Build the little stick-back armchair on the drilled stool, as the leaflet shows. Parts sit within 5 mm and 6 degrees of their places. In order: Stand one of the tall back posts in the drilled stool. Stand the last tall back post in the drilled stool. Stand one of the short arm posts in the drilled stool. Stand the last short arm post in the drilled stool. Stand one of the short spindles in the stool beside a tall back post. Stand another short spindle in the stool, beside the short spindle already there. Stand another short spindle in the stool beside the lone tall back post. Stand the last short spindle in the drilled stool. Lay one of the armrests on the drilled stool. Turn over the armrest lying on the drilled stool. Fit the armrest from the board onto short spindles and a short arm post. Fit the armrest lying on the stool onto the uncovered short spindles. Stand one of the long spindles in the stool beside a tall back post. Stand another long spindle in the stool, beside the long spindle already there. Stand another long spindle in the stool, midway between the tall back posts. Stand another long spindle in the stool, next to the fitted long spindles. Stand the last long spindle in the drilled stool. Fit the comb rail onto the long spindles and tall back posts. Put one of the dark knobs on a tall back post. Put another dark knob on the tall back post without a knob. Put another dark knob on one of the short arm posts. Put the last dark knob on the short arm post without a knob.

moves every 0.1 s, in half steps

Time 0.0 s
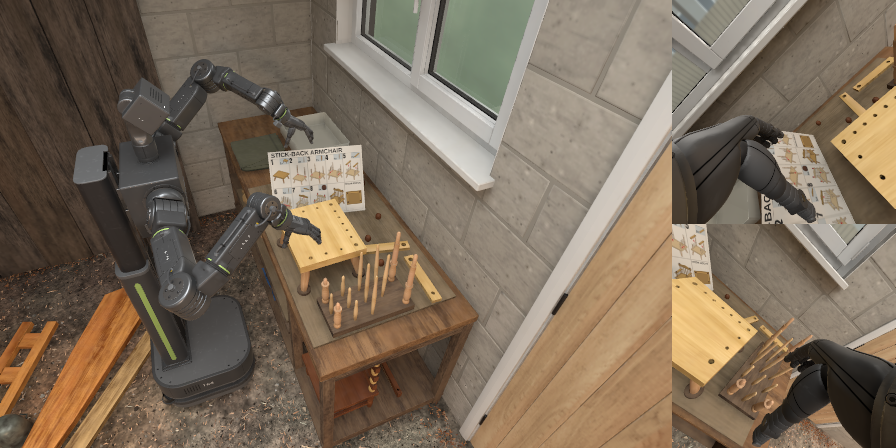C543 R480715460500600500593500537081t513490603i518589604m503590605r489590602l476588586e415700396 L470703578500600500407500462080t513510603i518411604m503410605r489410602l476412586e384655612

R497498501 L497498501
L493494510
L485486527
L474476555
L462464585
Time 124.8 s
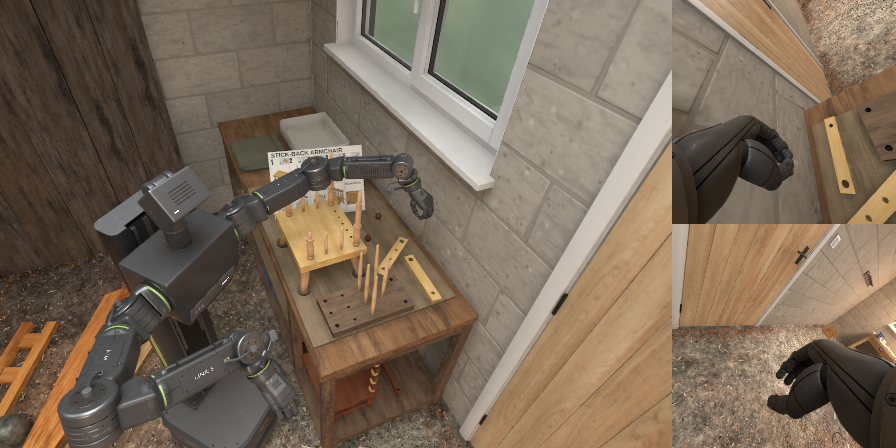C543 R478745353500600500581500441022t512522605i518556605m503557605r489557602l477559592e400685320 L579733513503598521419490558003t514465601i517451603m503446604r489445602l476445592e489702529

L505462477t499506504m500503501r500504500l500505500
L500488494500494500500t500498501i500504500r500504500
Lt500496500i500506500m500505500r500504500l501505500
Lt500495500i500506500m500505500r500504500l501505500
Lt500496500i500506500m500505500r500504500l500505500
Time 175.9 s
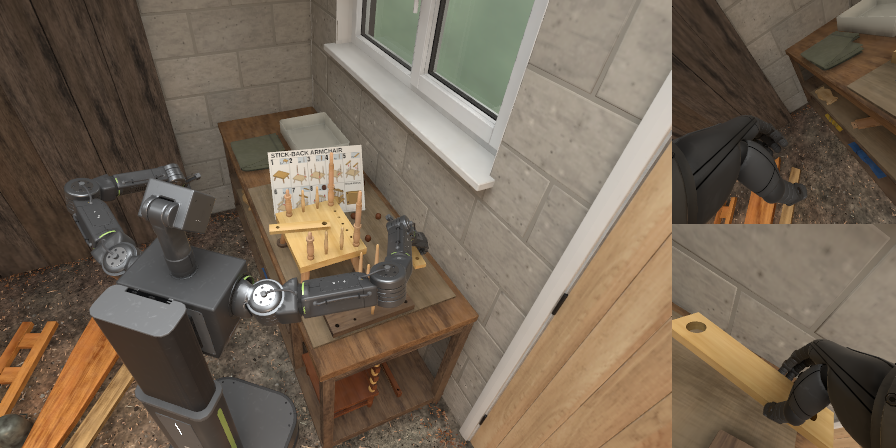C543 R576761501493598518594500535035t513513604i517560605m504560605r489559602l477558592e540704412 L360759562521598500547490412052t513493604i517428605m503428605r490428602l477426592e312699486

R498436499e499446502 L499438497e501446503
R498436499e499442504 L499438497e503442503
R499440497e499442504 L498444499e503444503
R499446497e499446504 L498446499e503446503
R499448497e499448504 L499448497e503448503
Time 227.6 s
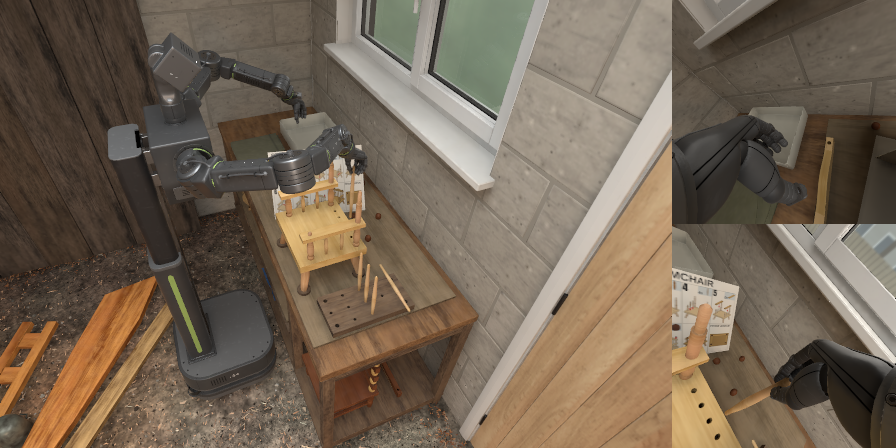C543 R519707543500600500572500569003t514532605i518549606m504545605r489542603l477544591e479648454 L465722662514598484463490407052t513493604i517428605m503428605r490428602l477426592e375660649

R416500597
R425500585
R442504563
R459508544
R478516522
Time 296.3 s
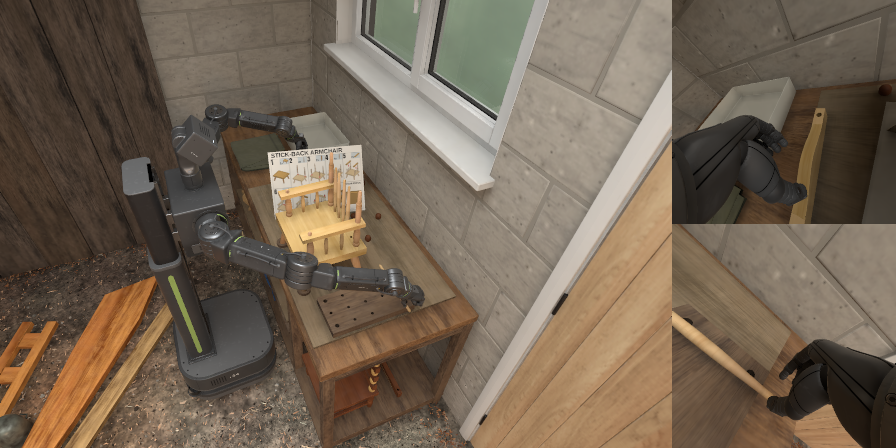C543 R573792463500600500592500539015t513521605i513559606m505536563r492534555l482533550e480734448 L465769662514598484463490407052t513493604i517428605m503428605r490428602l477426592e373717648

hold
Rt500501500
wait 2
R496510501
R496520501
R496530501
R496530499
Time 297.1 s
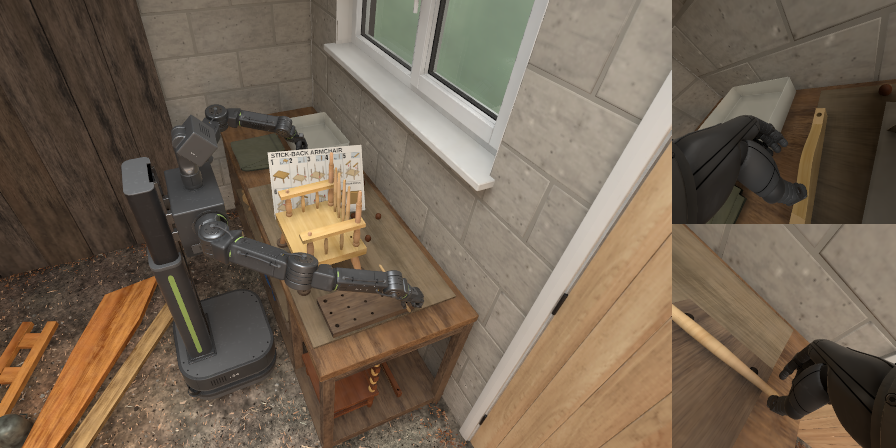C543 R573795463500600500592500539014t513521605i513559606m505536563r492534555l482533550e480736448 L465769662514598484463490407052t513493604i517428605m503428605r490428602l477426592e373717648

R498520499
R496510499
hold
Rt500503500i500498500
Rt500505500i500496500
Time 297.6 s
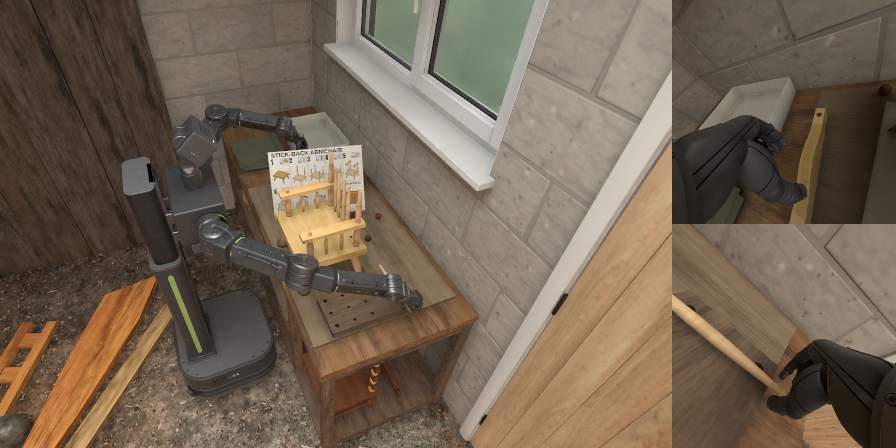C543 R573798462500600500592500539013t513522605i513559606m505536563r492534555l482533550e480738449 L465769662514598484463490407052t513493604i517428605m503428605r490428602l477426592e373717648

R497498501t500505500
Rt500505500i500496500
Rt500504500i500496500
Rt500504500i500496500
Rt500505500i500496500
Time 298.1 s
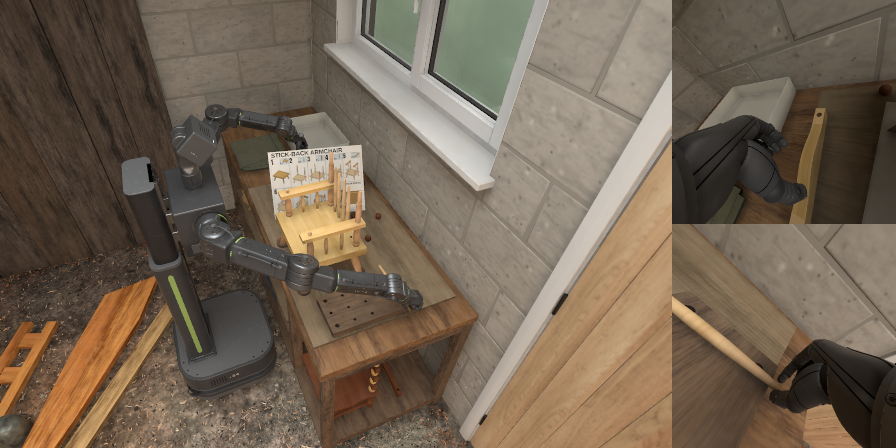C543 R573798463500600500592500539003t513529605i513553606m505536563r492534555l482533550e480738449 L465769662514598484463490407052t513493604i517428605m503428605r490428602l477426592e373717648

Rt500505500i501496500
Rt500505500i501495500
Rt500503499i500496499m500500499
Rt500503498i500496498m500500498r500500498l500500498
Ri500496498m500500497
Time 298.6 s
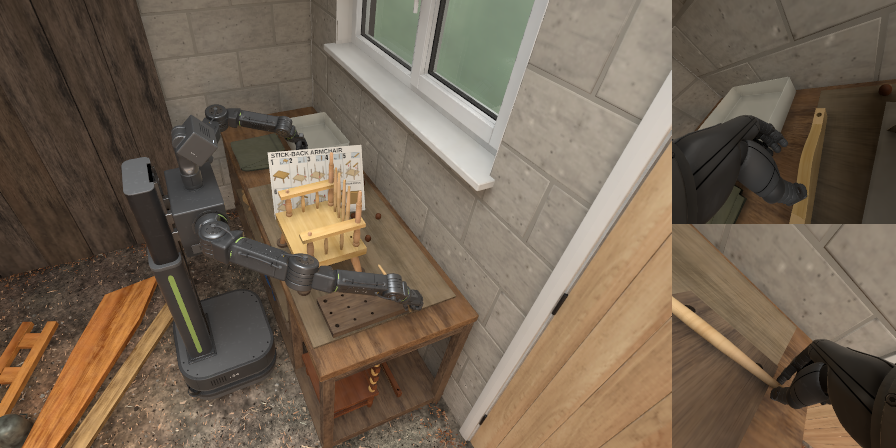C543 R573798463500600500592500539000t513531605i513550606m505537562r492534555l482533550e480738449 L465769662514598484463490407052t513493604i517428605m503428605r490428602l477426592e373717648

Rr500500498
Rm500500498r500501498l500501498
hold
hold
R496486499
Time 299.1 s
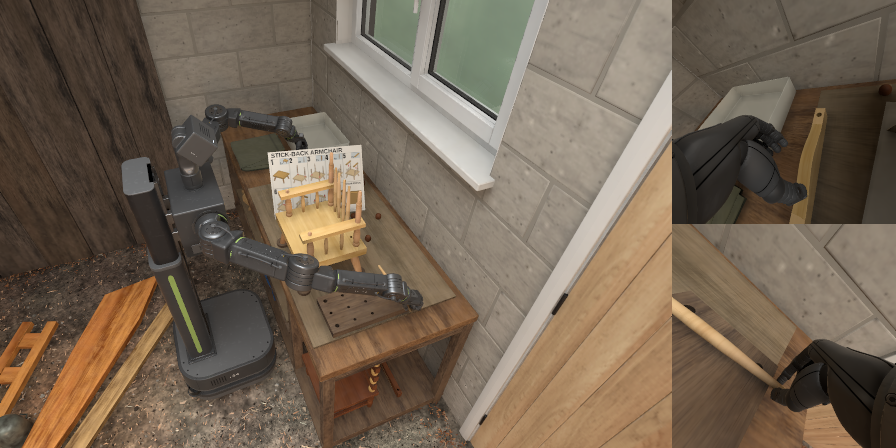C543 R573798463500600500592500539000t513531604i513550605m505537559r492535552l482534547e480738449 L465769662514598484463490407052t513493604i517428605m503428605r490428602l477426592e373717648

R497472497
R497454495e501470496
R501442492
R501434492
R501432492
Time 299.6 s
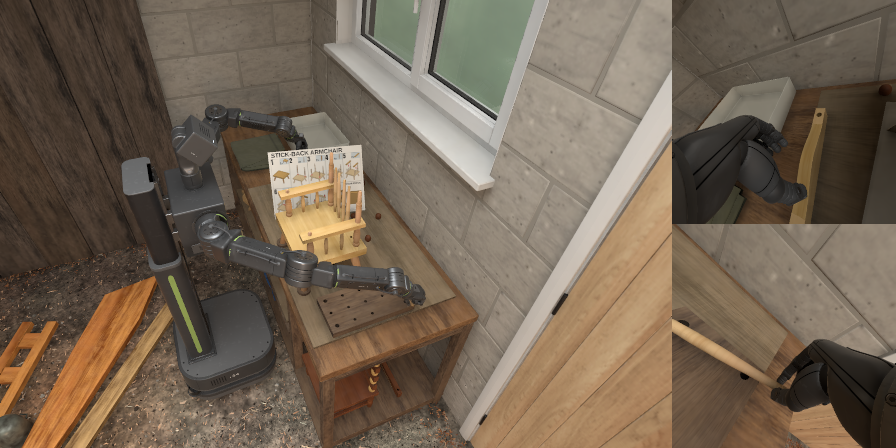C543 R574790462500600500592500539000t513531604i513550605m505537559r492535552l482534547e480732448 L465769662514598484463490407052t513493604i517428605m503428605r490428602l477426592e373717648

R497430495
R496430499
R495432503
R494432506
R493432508
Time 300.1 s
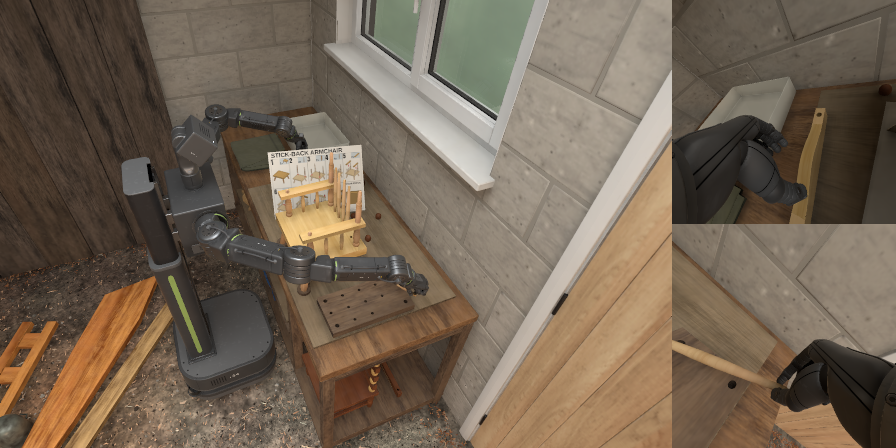C543 R574774461500600500592500539000t513531604i513550605m505537559r492535552l482534547e479726446 L465769662514598484463490407052t513493604i517428605m503428605r490428602l477426592e373717648

R492432512
R489434515
R488436519
R486438525m500500499e493464502
R485440529i500499500
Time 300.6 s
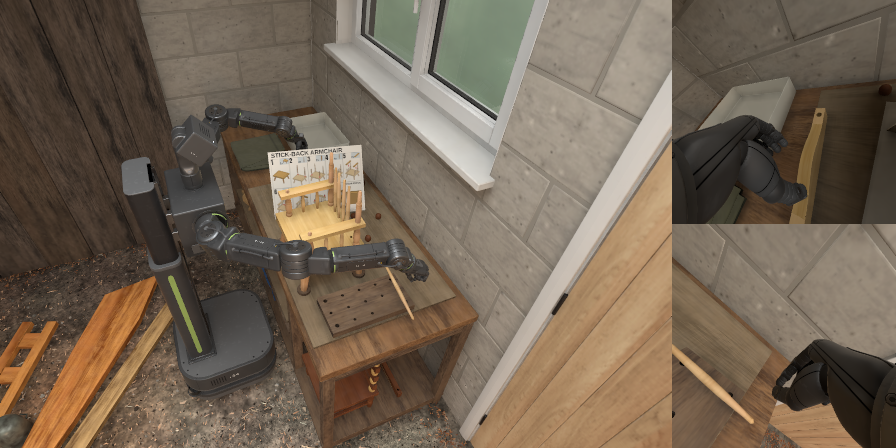C543 R572761465500600500592500539000t513534603i514547604m505537559r492535552l482534547e477719445 L465769662514598484463490407052t513493604i517428605m503428605r490428602l477426592e373717648

R483442532t500501501i500498501m500500504r500499504l501499503
R480444536
R479446539t500502501i501497500
R478450541t500501500m500500501l500500501
R478458541t500503499i501495499m500500498r500500498l500500499
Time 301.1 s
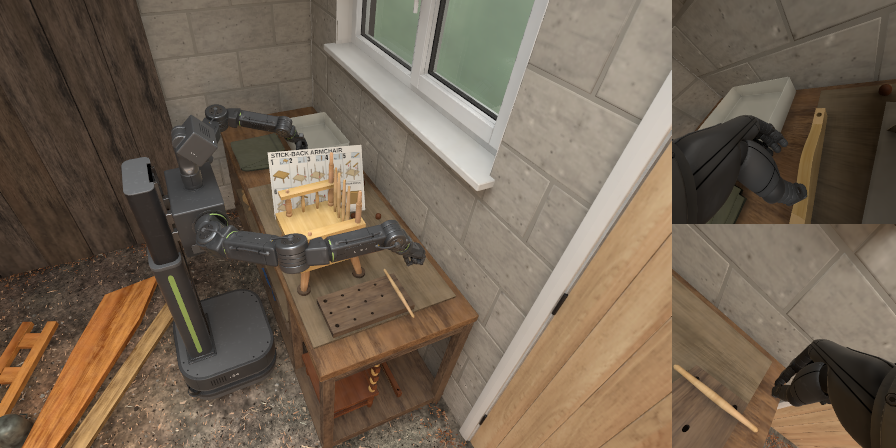C543 R568749473500600500592500539000t513534605i514545605m505537563r492534556l482533550e475712445 L465769662514598484463490407052t513493604i517428605m503428605r490428602l477426592e373717648

R484474531t500504499l500500498
Rm500500497r500500498
Rt500504499m500500498r500500498
R498498499i500495498m500500498l500501499
Rr500501499
Rt500504499r499501499
Ri501496499
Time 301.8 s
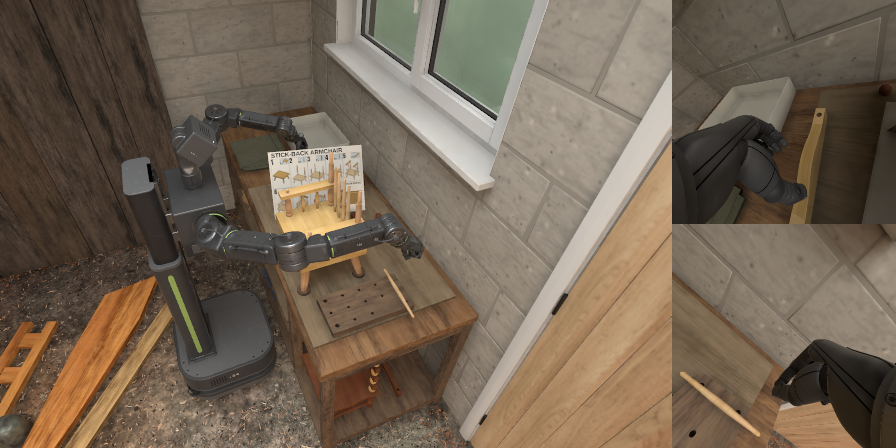C543 R567747476500600500592500539000t512535605i514544605m505537558r491534552l482534547e475710445 L465769662514598484463490407052t513493604i517428605m503428605r490428602l477426592e373717648

Rt500501500i500502501m500500502
Rt500486502i499517503m499499515r500496507l501498502
Rt499472502i499532501m498519538r499504532l502497519
Rt501464500i502536499m498539543r498530549l499513539
Rt501470497i503526497m499547529r496552541l493543539
Rt501478496i502517496m500532510r497546520l491554520
